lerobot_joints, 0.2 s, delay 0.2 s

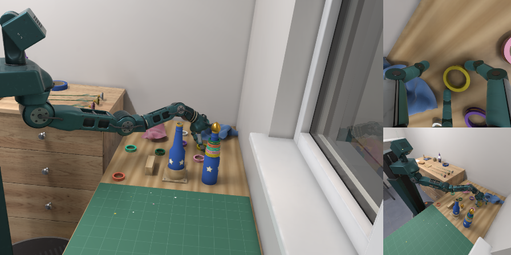R joints 2 68 36 -20 -42 -158, 823 -64 26, 39 -12 -91, -87 26 -41, 82, tips 0 -49 153, 43 25 152, -43 25 152. Torso joints 383. Base. Camera -141 -1241 759, 54 74 -40, 82 -56 9
{"j1.pos": 1.7, "j2.pos": 67.6, "j3.pos": 36.1, "j4.pos": -20.5, "j5.pos": -42.5, "j6.pos": -157.9, "grip.pos": 55, "thumb_x.pos": 0.0, "thumb_y.pos": -49.4, "thumb_z.pos": 152.7, "index_x.pos": 42.6, "index_y.pos": 24.6, "index_z.pos": 152.3, "middle_x.pos": -42.5, "middle_y.pos": 24.6, "middle_z.pos": 152.2, "t1.pos": 382.5, "forward.pos": 0.0, "left.pos": 0.0, "turn_left.pos": 0.0}

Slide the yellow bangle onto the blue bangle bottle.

{"j1.pos": 1.7, "j2.pos": 67.6, "j3.pos": 35.8, "j4.pos": -20.7, "j5.pos": -42.2, "j6.pos": -157.7, "grip.pos": 40, "thumb_x.pos": 0.0, "thumb_y.pos": -38.6, "thumb_z.pos": 152.2, "index_x.pos": 33.3, "index_y.pos": 19.2, "index_z.pos": 151.8, "middle_x.pos": -33.3, "middle_y.pos": 19.3, "middle_z.pos": 151.7, "t1.pos": 382.5, "forward.pos": 0.3, "left.pos": 0.0, "turn_left.pos": 0.0}
